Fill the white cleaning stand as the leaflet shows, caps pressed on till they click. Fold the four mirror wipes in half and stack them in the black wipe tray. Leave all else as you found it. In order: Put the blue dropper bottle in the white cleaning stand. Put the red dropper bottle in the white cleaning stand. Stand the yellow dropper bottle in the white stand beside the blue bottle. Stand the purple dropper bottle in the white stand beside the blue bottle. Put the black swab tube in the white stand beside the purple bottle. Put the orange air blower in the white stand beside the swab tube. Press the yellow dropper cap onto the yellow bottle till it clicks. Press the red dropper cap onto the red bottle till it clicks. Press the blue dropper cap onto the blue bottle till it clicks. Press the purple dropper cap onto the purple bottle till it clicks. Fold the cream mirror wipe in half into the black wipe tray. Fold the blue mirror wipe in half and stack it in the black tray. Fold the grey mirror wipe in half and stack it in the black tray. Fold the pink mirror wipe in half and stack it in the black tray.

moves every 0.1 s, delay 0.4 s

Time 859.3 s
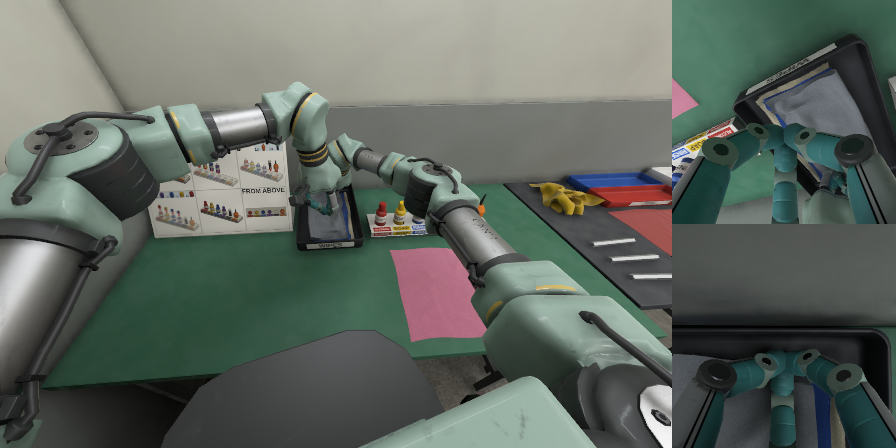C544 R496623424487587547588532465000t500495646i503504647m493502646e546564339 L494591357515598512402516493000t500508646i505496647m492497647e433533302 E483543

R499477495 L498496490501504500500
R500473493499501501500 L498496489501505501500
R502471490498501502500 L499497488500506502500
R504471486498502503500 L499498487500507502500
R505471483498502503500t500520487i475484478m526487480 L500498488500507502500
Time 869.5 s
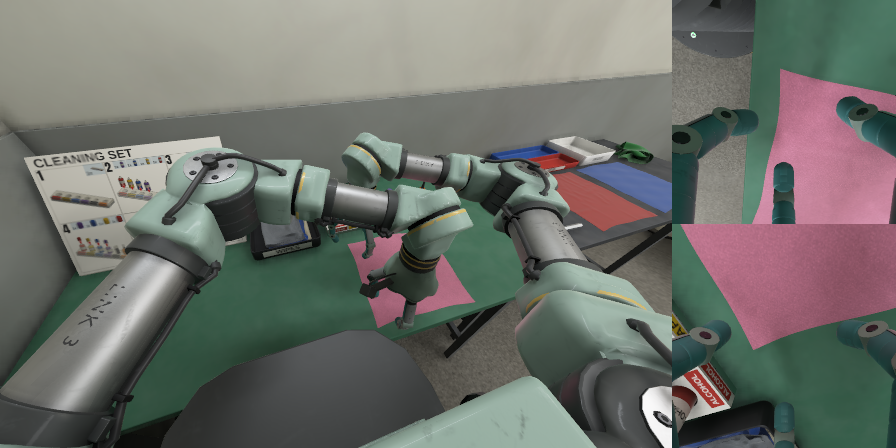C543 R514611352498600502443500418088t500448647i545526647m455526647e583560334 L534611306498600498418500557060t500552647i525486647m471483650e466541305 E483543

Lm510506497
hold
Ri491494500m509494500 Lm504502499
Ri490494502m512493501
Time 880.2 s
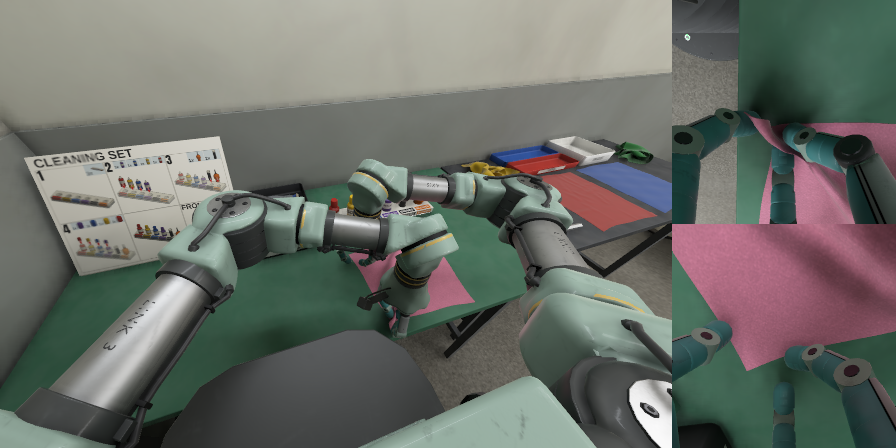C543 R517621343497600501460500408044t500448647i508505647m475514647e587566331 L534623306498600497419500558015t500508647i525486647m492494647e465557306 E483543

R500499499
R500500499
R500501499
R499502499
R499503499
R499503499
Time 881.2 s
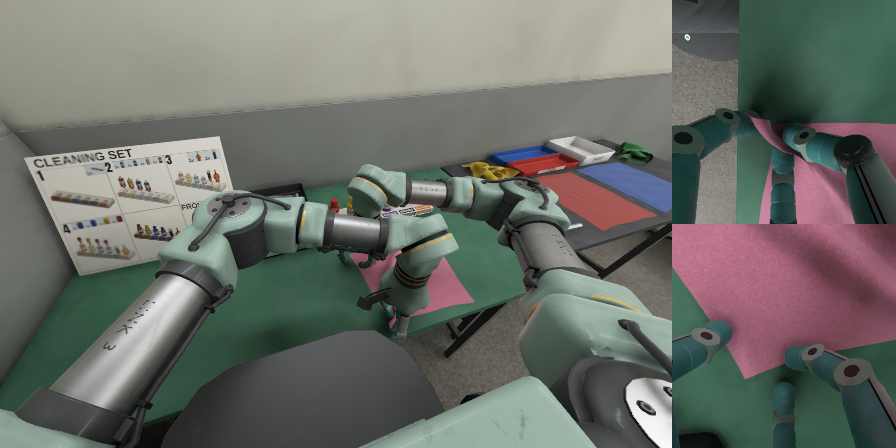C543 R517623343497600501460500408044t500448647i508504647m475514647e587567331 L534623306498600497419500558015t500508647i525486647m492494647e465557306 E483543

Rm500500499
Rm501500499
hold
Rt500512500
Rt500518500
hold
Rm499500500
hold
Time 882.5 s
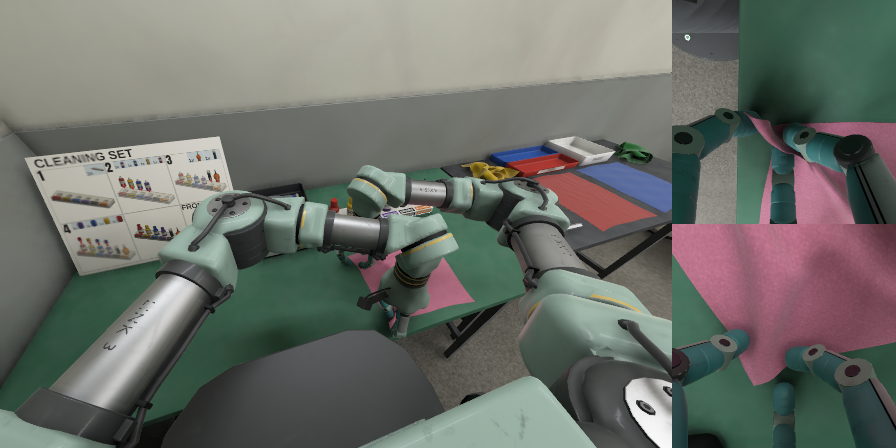C543 R517623343497600502460501409035t500462647i508505647m475514646e587567331 L534623306498600497419500558015t500508647i525486647m492494647e465557306 E483543

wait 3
Rt500509499
Rt500515500
Rt500515500
Rt500516499
Rt500518497
Rt500519496
Rt500516496
Rt500504498
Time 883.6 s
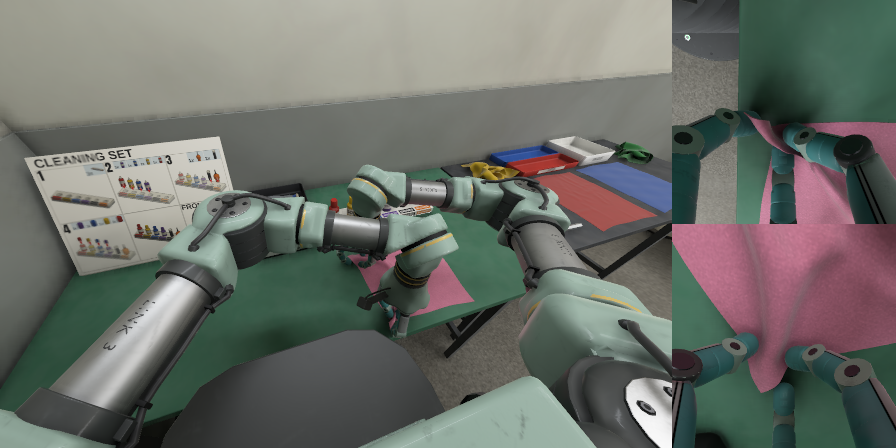C543 R517623344497600503459502409029t500471649i508505647m475514646e587567331 L534623306498600497419500558015t500508647i525486647m492494647e465557306 E483543

Rt500496501
Rt500495501
hold
hold
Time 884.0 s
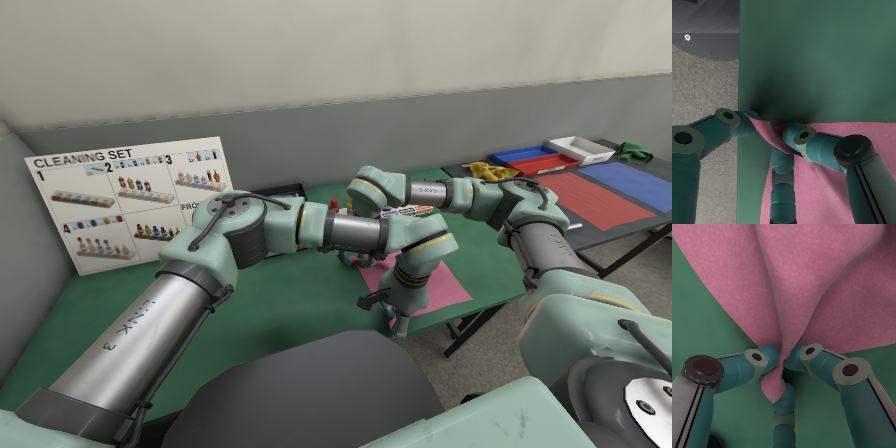C543 R517623343497600502460501409016t500488646i508502646m475514646e587567331 L534623306498600498419500558015t500508647i525486647m492494647e465557306 E483543

Rt500497501
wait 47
R499500499
hold
hold
R499499499
hold
hold
hold
hold
Rt500501500i498501499
Rt500512498i496500498
hold
Rt500509499
hold
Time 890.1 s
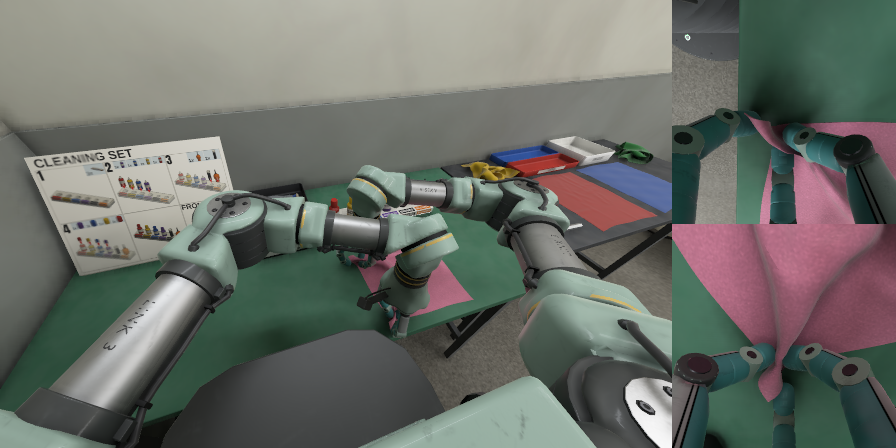C543 R517623343497600501460500409019t500484646i507502646m475514646e587567331 L534623306498600497419500558015t500508647i525486647m492494647e465557306 E483543

hold
hold
hold
hold
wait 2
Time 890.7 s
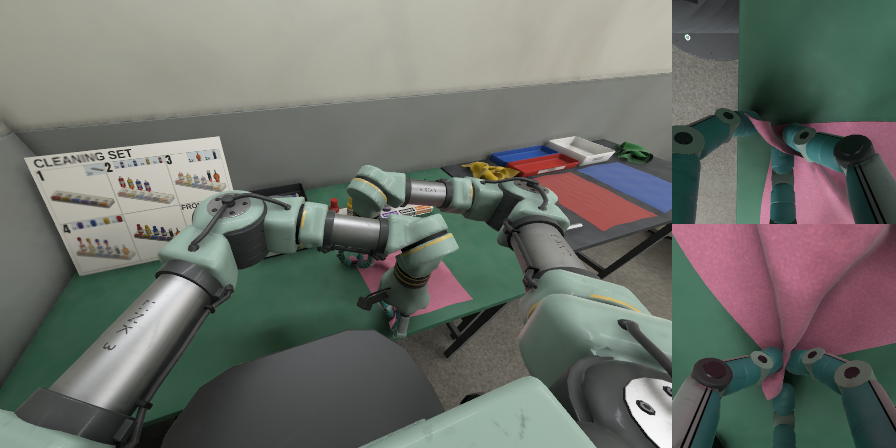C543 R517623343497600502460500408014t500492647i506506646m475514646e587567331 L534623306498600497419500558015t500508647i525486647m492494647e465557306 E483543

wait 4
R500496498 L499497499501500499500
R500493499 L499493499
R500487500501500500500 L498488500503500498500m504504497
R500483500501500501500 L498483500503500497500
R500479500501500501500 L497480500504500496500
R500478500501501501500 L497477500504500496500
R500476501502502502500 L497477500503501497500
R500476500 L497476500502502498500
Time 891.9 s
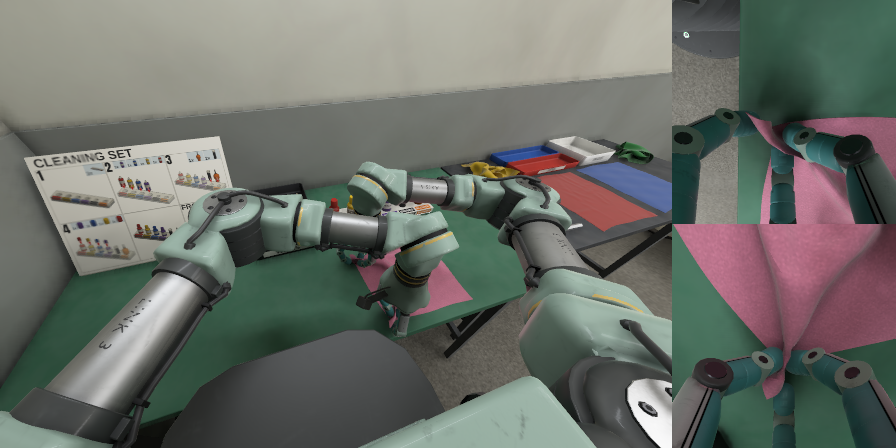C543 R517620343497600502460501409014t500492646i505506646m475514646e588565331 L533620306500600500419500558015t500508647i525486647m492494647e463555306 E483543

R500476500501502502500 L496477500502503498500
R499476500501503502500 L496476500
R499476501501503502500 L495477499502502498500
R499476501501503502500 L495476499502503498500
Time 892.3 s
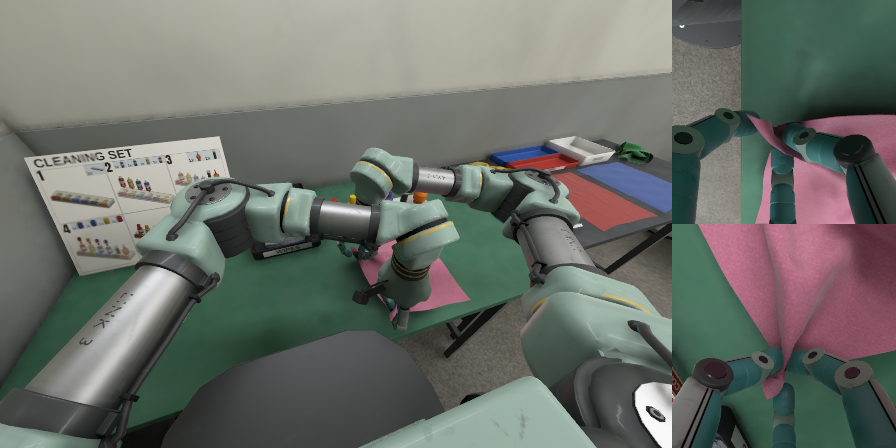C543 R517612344495600504458501409014t500492646i505506646m475514646e589562331 L533613306504600504419501559015t500508647i525486647m492494646e460550306 E483543

R499477501501503502500 L495477499502503498500
R499476501501503502500 L495477499502503499500
R499477500501502502500 L495477499502502499500
R499476500501502502500 L495477499502503498500
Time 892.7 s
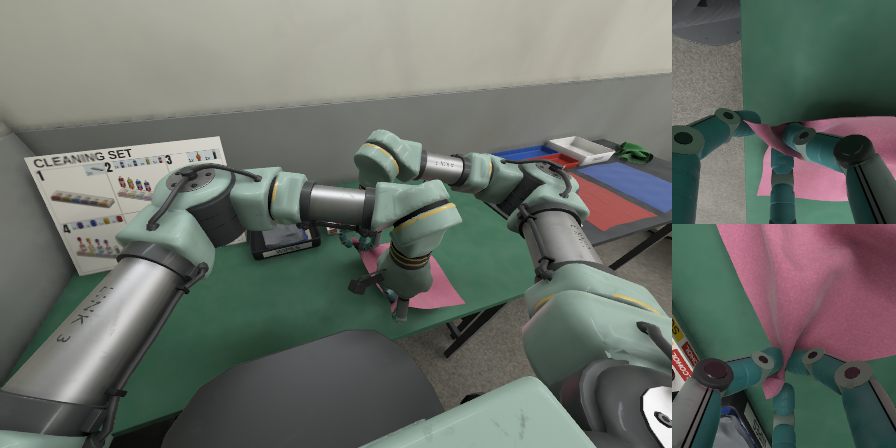C543 R517604344492600505455501411014t500492646i505506646m475514646e589557331 L531605307507600506421502562015t500508647i525486647m492494646e458545306 E483543

R499477501502502502500 L494476499
R499476501502503502500 L494477499501503498500
R499477501501503502500 L494477499502503498500
R499477501501503502500 L494477499
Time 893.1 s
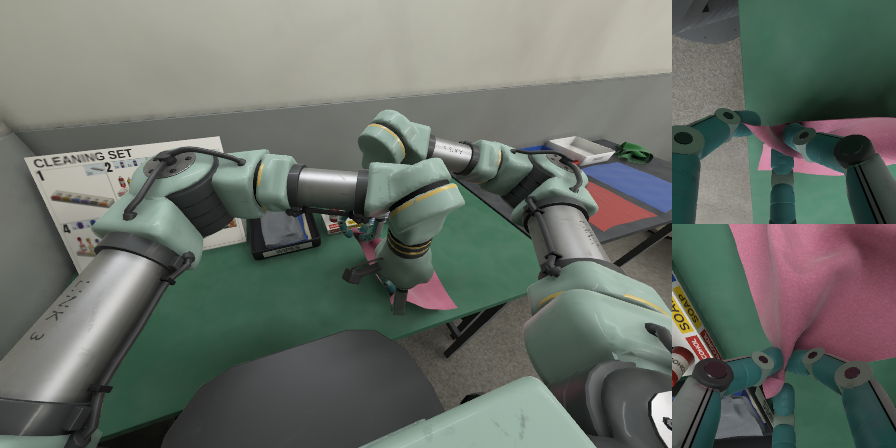C543 R517597345490599506452501412014t500492646i505506646m475514646e590554331 L530597307509599508423502564015t500508647i525486647m492494646e455540306 E483543

R498477501502503502500 L493477500502503499500
R498477501502503502500 L493477500502503499500
R497477501502503502500 L493478500502503499500
R497477502502503502500 L493478500501503499500
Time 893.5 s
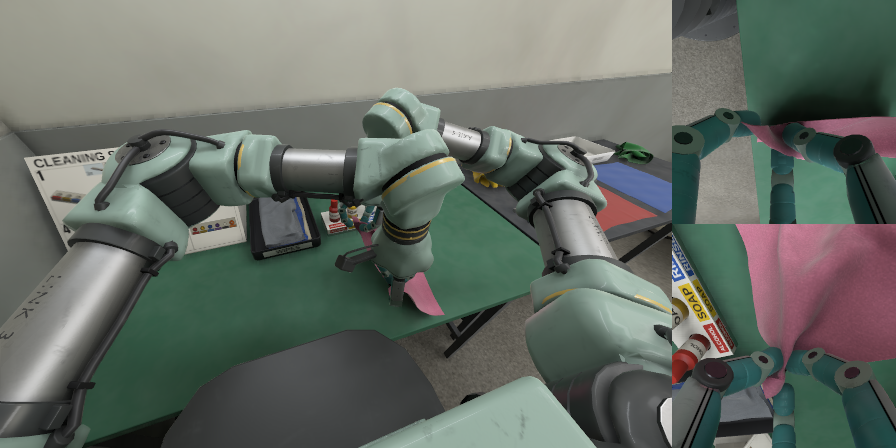C543 R517589346488599508449501414014t500492646i505506646m475514646e590550331 L528589307512599510426502567015t500508647i525486647m492494646e452535305 E483543

R497477502502503501500 L493478500501503499500
R497477501502503501500 L492478500502503499500
R496478501502503501500 L492477501502503499500
R496478501502503502500 L491478501502503499500
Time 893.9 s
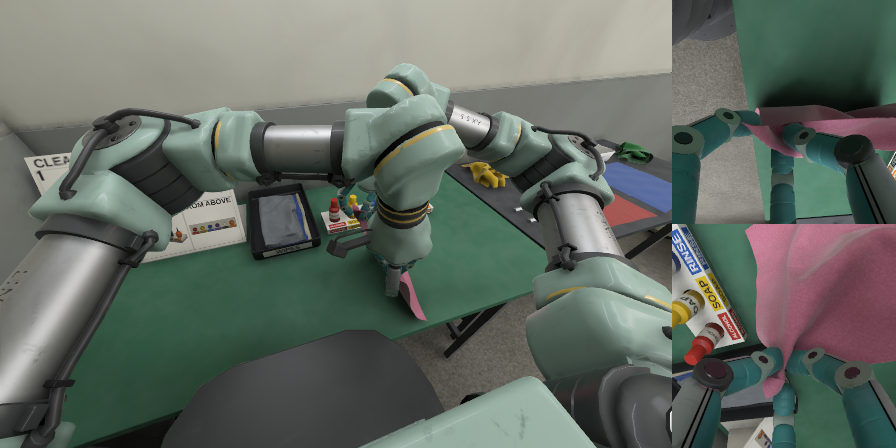C543 R516581347485598511446502416014t500492646i505506646m475514646e590546331 L526581308513599511428502570015t500508647i525486647m492494646e449530304 E483543

R495478501502503502500 L491478501502503499500
R495478502502503502500 L491478500
R495478502502503501500 L491478501501503499500
R495478502502503501500 L491478501502503499500
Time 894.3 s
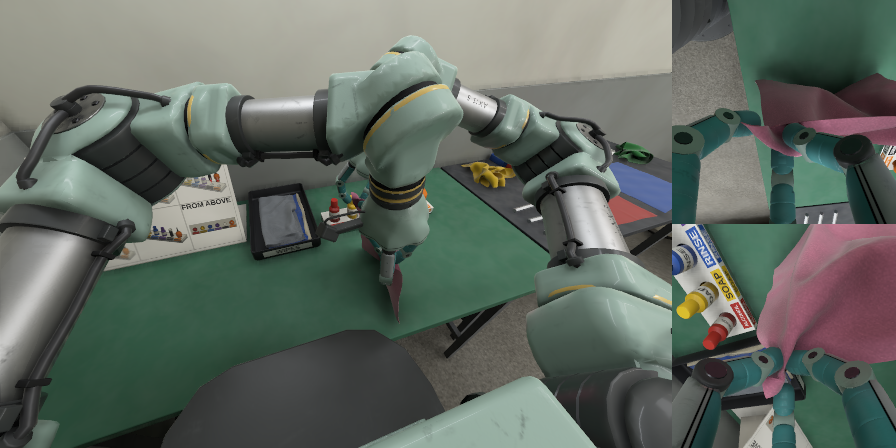C543 R515573348484598514443503418014t500492646i505506646m475514646e588541331 L523574309515598513431501572015t500508647i525486647m492494646e446525302 E483543

R495478502502503501500 L490478501502503499500
R495478502502503501500 L490478501502503499500
R495480501502503501500 L491480501e492493496
R495483501 L492483500501502500500e493495497
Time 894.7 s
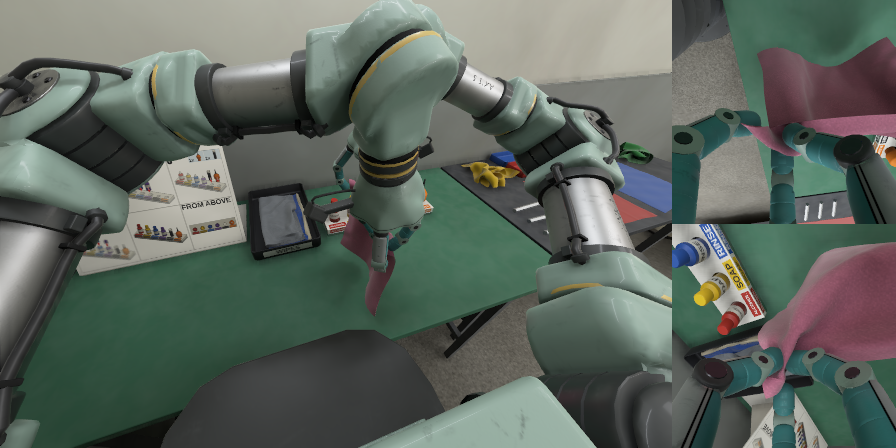C543 R513566349483597517440503420014t500492646i505506646m475514646e587536331 L521566309516598514433501575015t500508647i525486647m492494646e442520301 E483543

R496487500501502501500 L494487500501502500500
R498490500 L496490500
hold
R499496499 L498497499
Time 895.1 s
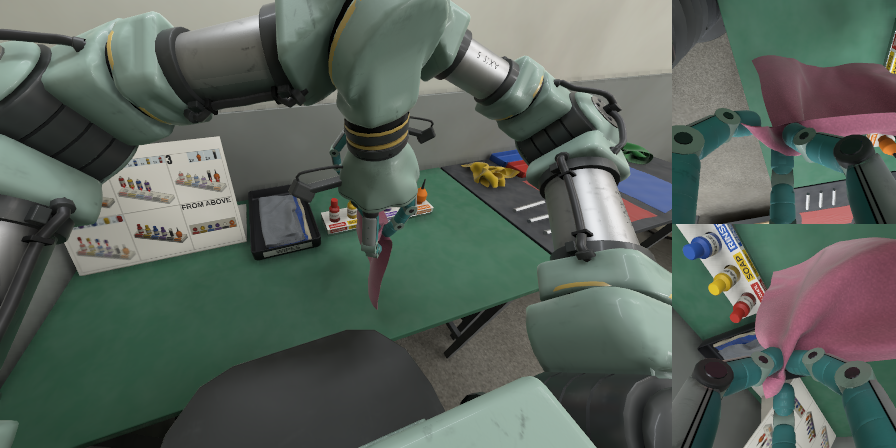C543 R512559351482597519437504422014t500492646i505506646m475514646e585532331 L517560310517597515436500577015t500508647i525486647m492494646e439517299 E483543

hold
hold
hold
hold
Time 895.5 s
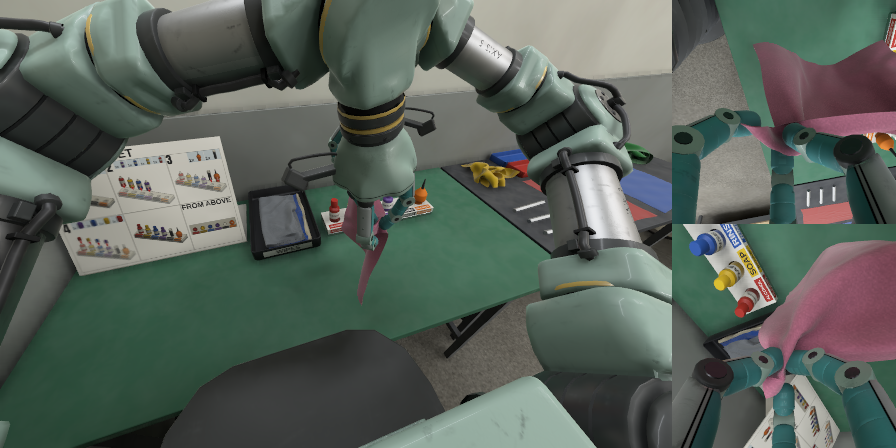C543 R512557351482596520436504423014t500492646i505506646m475514646e584531330 L517557311518597515437499577015t500508647i525486647m492494646e438516298 E483543

hold
hold
hold
hold
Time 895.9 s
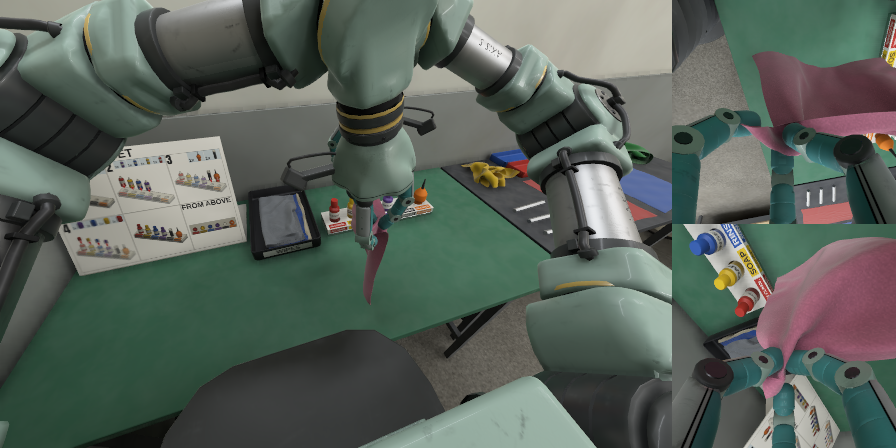C543 R511557351482596520436504423014t500492646i505506646m475514646e584531330 L516557311518597515437499577015t500508647i525486647m492494646e438516298 E483543

hold
hold
hold
hold
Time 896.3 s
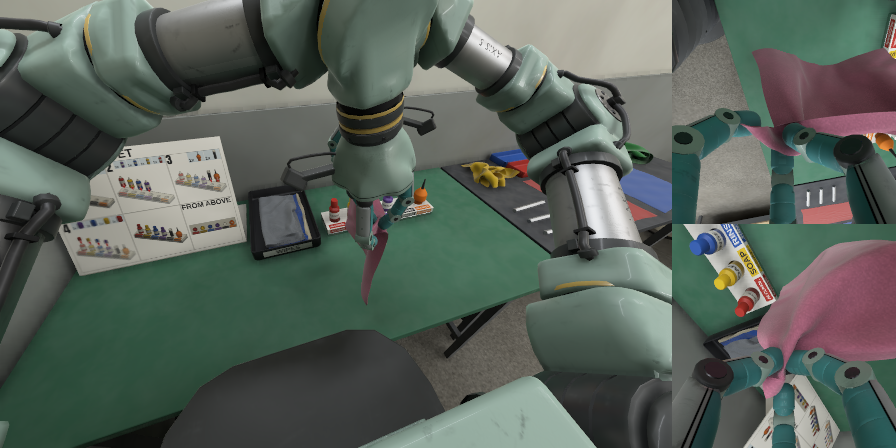C543 R511557351482596520436504423014t500492646i505506646m475514646e584531330 L516557311518597515437499577015t500508647i525486647m492494646e438516298 E483543

hold
hold
hold
hold
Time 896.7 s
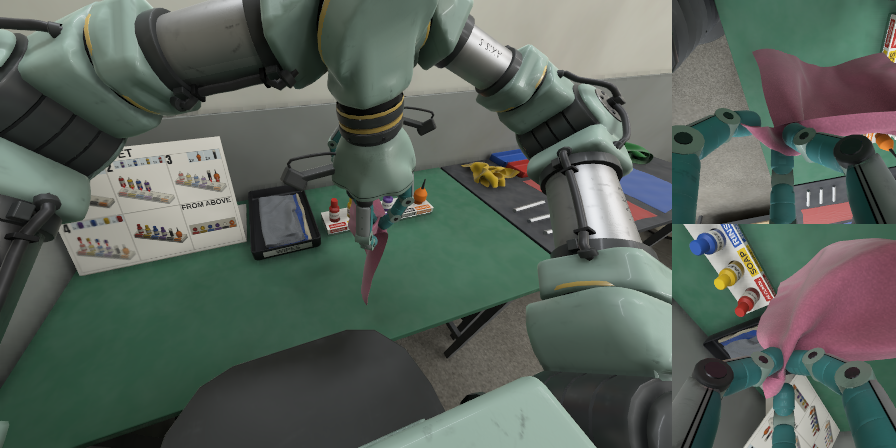C543 R511557351482596520436504423014t500492646i505506646m475514646e584531330 L516557311518597515437499577015t500508647i525486647m492494646e438516298 E483543

hold
hold
hold
hold
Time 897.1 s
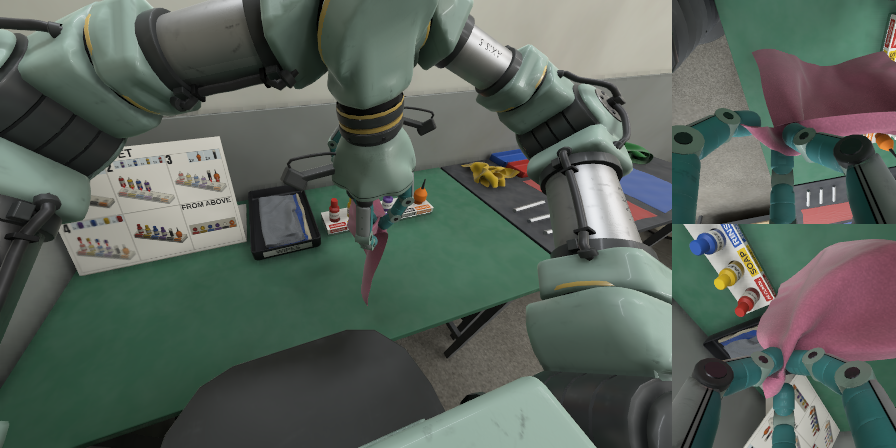C543 R511557351482596520436504423014t500492646i505506646m475514646e584531330 L516557311518597515437499577015t500508647i525486647m492494646e438516298 E483543

hold
hold
hold
hold
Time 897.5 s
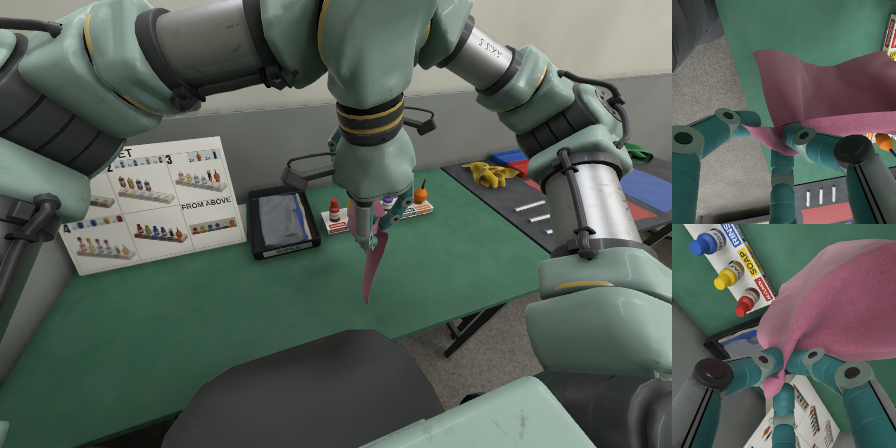C543 R511557351482596520436504423014t500492646i505506646m475514646e584531330 L516557311518597515437499577015t500508647i525486647m492494646e438516298 E483543

hold
hold
hold
hold
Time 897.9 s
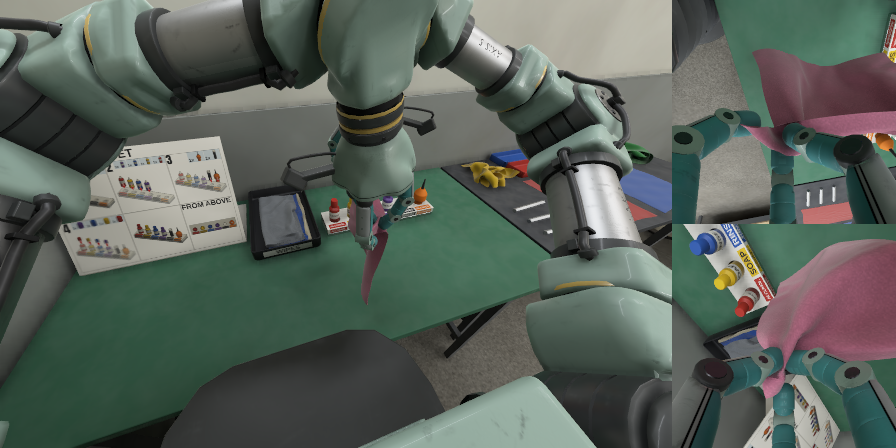C543 R511557351482596520436504423014t500492646i505506646m475514646e584531330 L516557311518597515437499577015t500508647i525486647m492494646e438516298 E483543

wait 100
B500500505
B500500519
B500500537
B500500550
B500500552
B500500545
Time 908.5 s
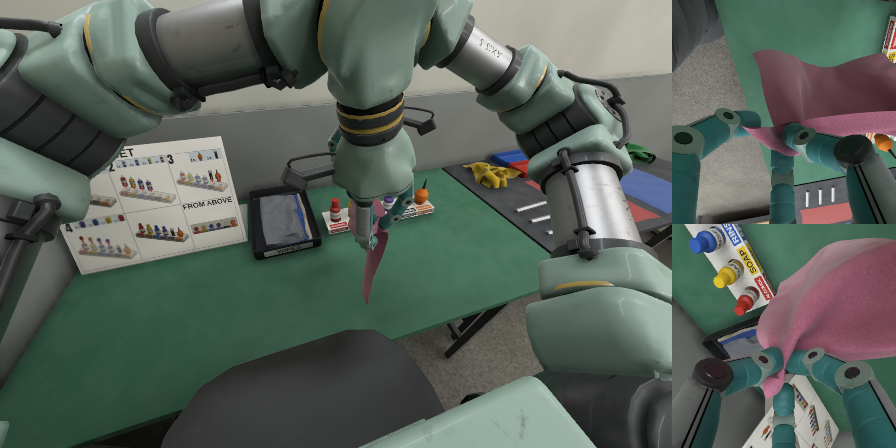C543 R509557351481596520438504422014t500492646i505506646m475514646e582531332 L515557311517597516435499576015t500508647i525486647m492494646e437516297 E483543

B500500530
hold
hold
hold
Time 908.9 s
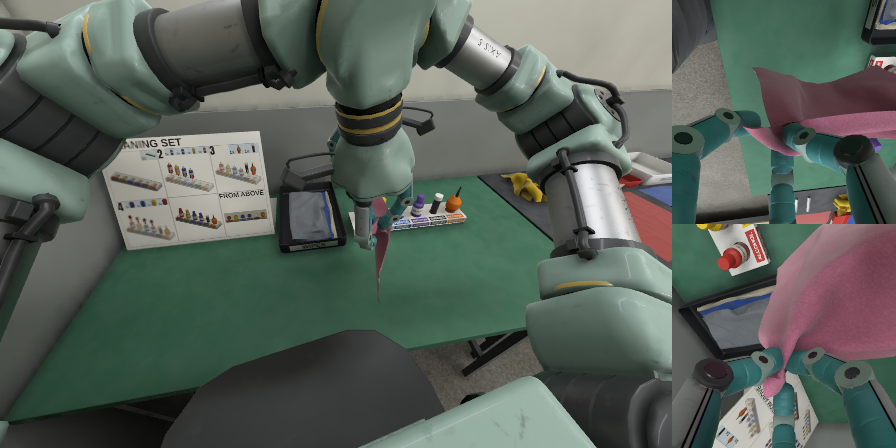C544 R506557352481596519439504421014t500492646i505506646m475514646e580531334 L513557312517597516434499575015t500508647i525486647m492494646e435516297 E483543

R499499499
hold
hold
hold
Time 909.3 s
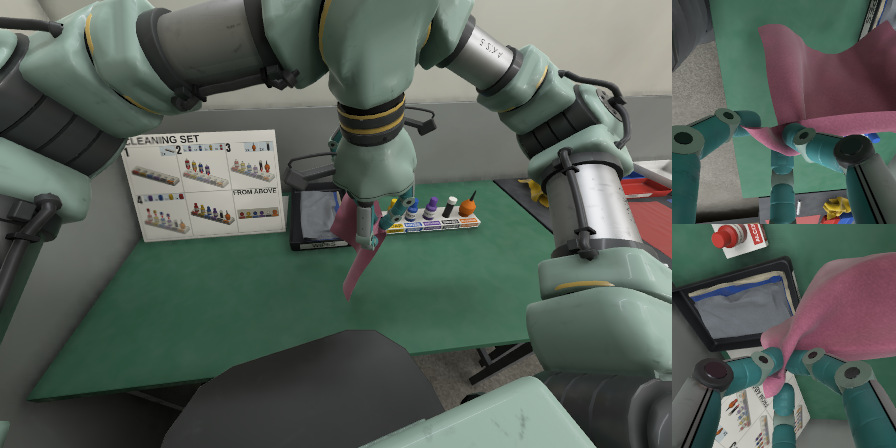C543 R511557352482596520437504423014t500492646i505506646m475514646e584531332 L517557312517597515436499577015t500508647i525486647m492494646e438516299 E483543

hold
hold
hold
hold
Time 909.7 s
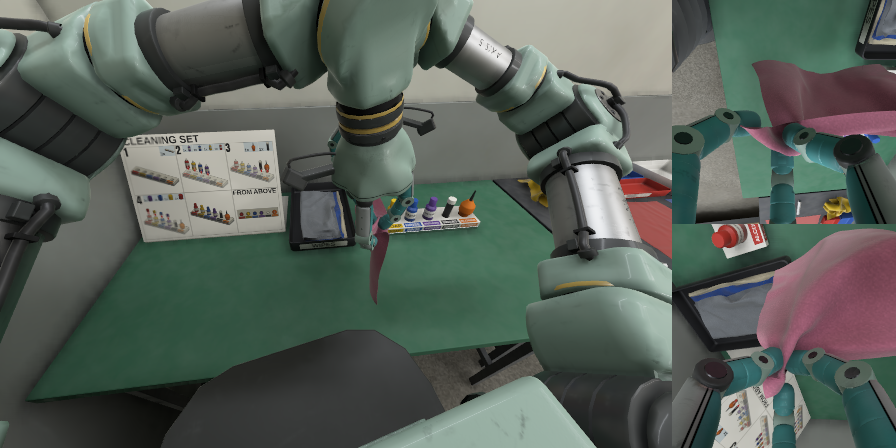C544 R511557352482596520437504423014t500492646i505506646m475514646e584531332 L516557312518597515436499577015t500508647i525486647m492494646e438516299 E483543

hold
hold
hold
R497498501501500500500 L497498501
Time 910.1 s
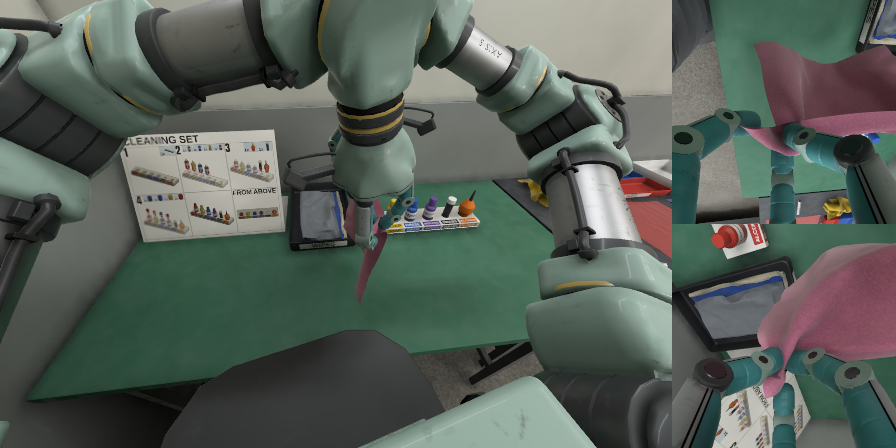C544 R511557352482596520437504423014t500492646i505506646m475514646e584531332 L516557312518597515436499577015t500508647i525486647m492494646e438516299 E483543

R494497503 L494497504
R491496507502501501500 L489496507501500499500
R488495510503501502500 L486495510
R486494513504501502500 L484495513501501499500
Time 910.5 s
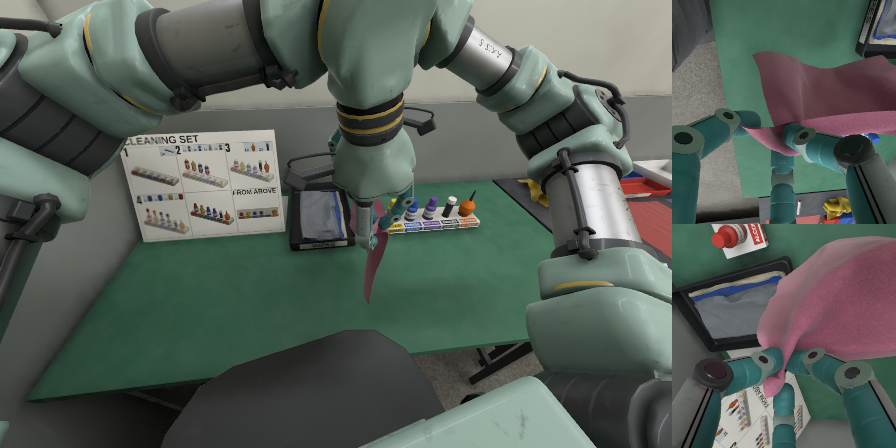C544 R511557352482596520437504423014t500492646i505506646m475514646e584531332 L516557312518597515436499577015t500508647i525486647m492494646e438516299 E483543

R485494515505501502500 L484494515501501499500
R485494516505501502500 L483494516501501499500
R485494516505501502500 L483494517502501499500
R485494516505501502500 L483495517502501499500
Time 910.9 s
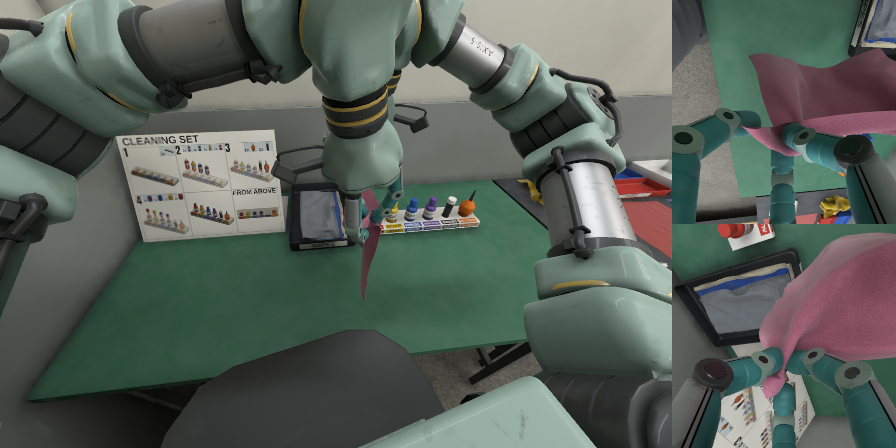C544 R507556356480595523436505423014t500492646i505506646m475514646e580530333 L512556316518597516437499577015t500508647i525486647m492494646e434516298 E483543

R485495516505501502500 L484495517
R485495517505501503500 L484495517501501499500
R486496517505501503500 L485495517501501499500
R486496518505501502500 L485496518502501498500
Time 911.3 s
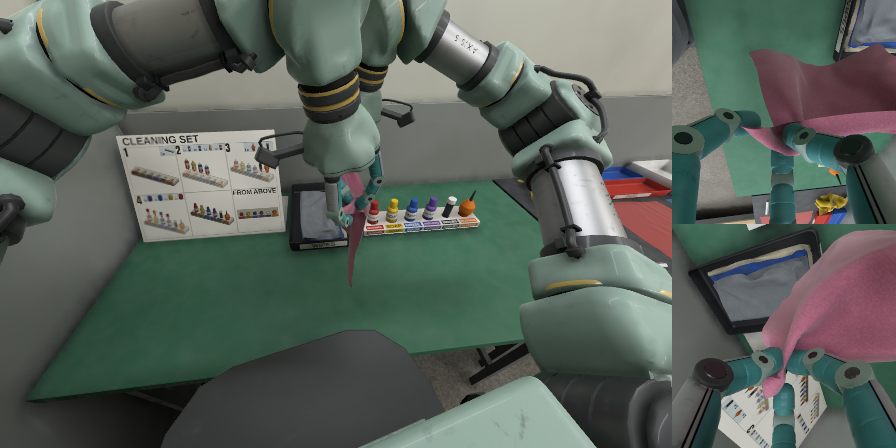C544 R502554362478593529435508424014t500492646i505506646m475514646e576530334 L506555322520596517438499578015t500508647i525486647m492494646e429516297 E483543

R487497518505501502500 L486497518
R487498518505501502500 L486498518
R488499518505501502500 L487498519501500499500
R488498519504501502500 L487499519
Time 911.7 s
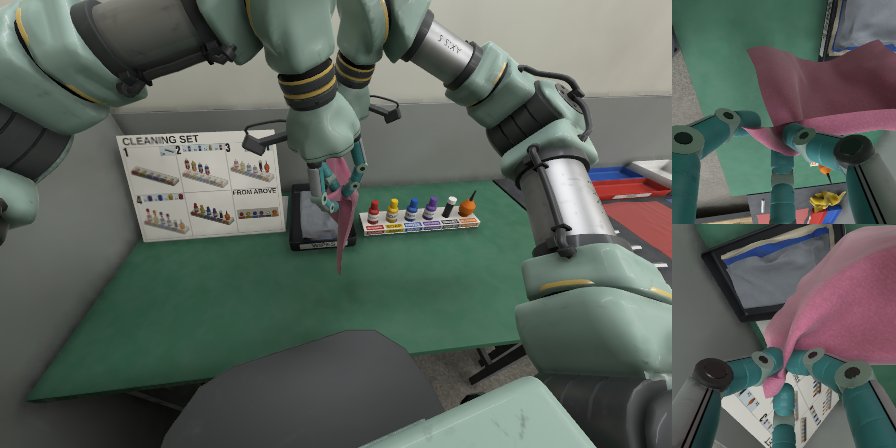C544 R497553369476591534434510426014t500492646i505506646m475514646e572530335 L501553329521596518439499579015t500508647i525486647m492494646e425516296 E483543

R488499519504500502500 L487499519502500499500
R488499520504500502500 L487499520
R488499520504500502500 L488499520
R488499520503500502500 L489499520501500500500
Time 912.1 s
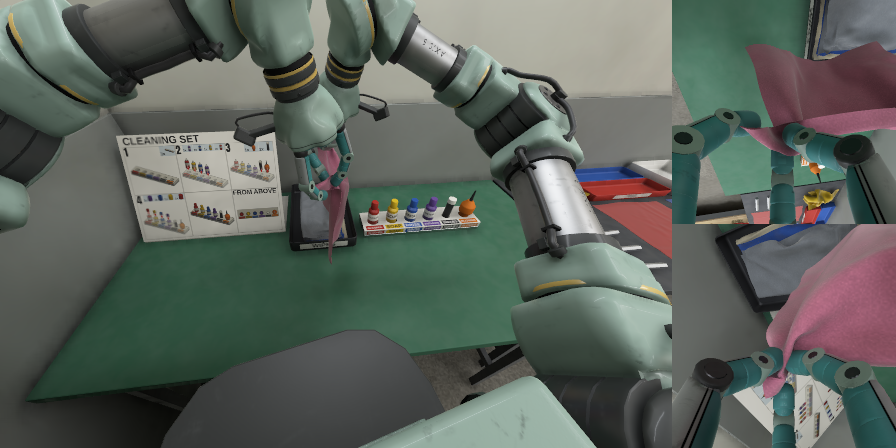C544 R493553376474588539433512427014t500492646i505506646m475514646e569531336 L496553336523595519439499579015t500508647i525486647m492494646e422517296 E483543

R489499520503500502500 L489499520
R490499521503500502500 L489499521501500500500
R489499521504500502500 L489499521
R490499521504500502500 L490499521502500499500
